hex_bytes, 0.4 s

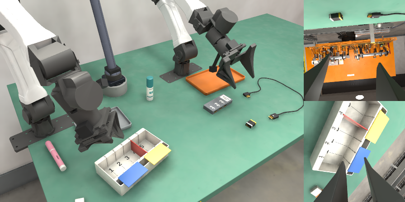R -88 482 465, 49 87 -11, 87 -49 4, 31. L 313 485 735, 52 44 -73, 85 -27 45, 75. Camera 598, 1 62 79, 100 -1 0

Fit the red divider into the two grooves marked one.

8C48948AB96B87D4E2AA9800800800800800800000
